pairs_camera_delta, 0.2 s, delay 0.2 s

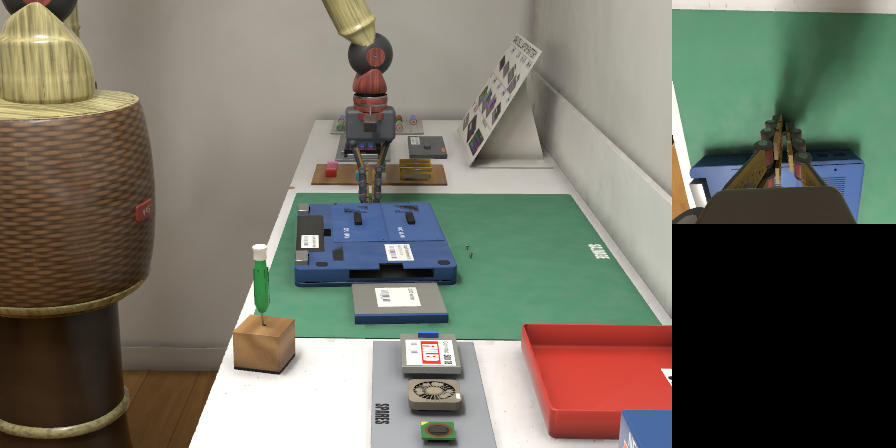R 65 -44 1882, 1 96 28, 100 -1 1, 4. Base. Camera 511, -1 -96 -28

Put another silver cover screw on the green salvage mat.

position x=+0 y=+1 z=+0 rotation rx=-0.1 ry=-0.3 rz=+0.3 grip=+15
